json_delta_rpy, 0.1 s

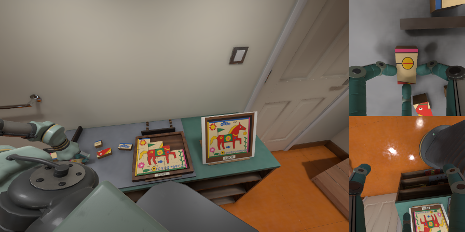R 266 -382 1098, 0 0 -100, 0 100 0, 142, tips 0 -82 147, 71 41 147, -71 41 147. L 113 638 792, 0 0 -100, 37 93 0, 37, tips 0 27 133, 23 -15 133, -21 -13 132. Base. Camera 93 44 1418, 63 39 -67, 52 -85 0

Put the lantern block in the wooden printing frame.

{"left": {"position": {"x": 0.1, "y": -0.1, "z": 3.4}, "grip": 0.16}}
